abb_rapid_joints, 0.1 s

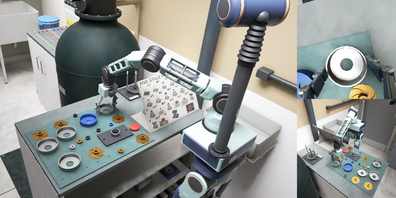R joints -36 66 -29 67 32 46 1, 656 223 33, 14 1 -99, 3 -100 0, 100. Torso joints 446. Base. Camera -464 913 974, 62 -57 -55, -64 -77 8
MoveAbsJ [-36.0,65.8,-28.6,67.5,32.4,46.1,1.4], vmax, fine, tool0;
g_MoveTo 99.5;
Set_torso [446.5];
Set_base [0.0,0.0,0.0];

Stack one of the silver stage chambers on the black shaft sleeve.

MoveAbsJ [-36.3,62.4,-29.6,68.5,31.3,48.2,2.0], vmax, fine, tool0;
g_MoveTo 87.7;
Set_base [0.0,0.1,0.0];
